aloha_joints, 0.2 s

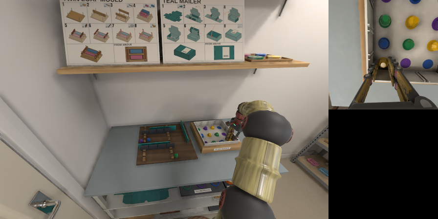R joints 50 20 22 74 0 64 47, 453 -492 46, 0 1 -100, 99 -12 0, 31. Torso joints 35. Base. Camera 60 158 707, 79 -26 -56, -31 -95 0
[0.865, 0.353, 0.386, 1.294, 0.008, 1.115, 0.821, 0.24, 0.035, 0.000, 0.000, 0.000]

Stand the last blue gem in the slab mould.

[0.864, 0.344, 0.369, 1.283, 0.008, 1.150, 0.822, 0.31, 0.036, 0.000, 0.000, 0.000]
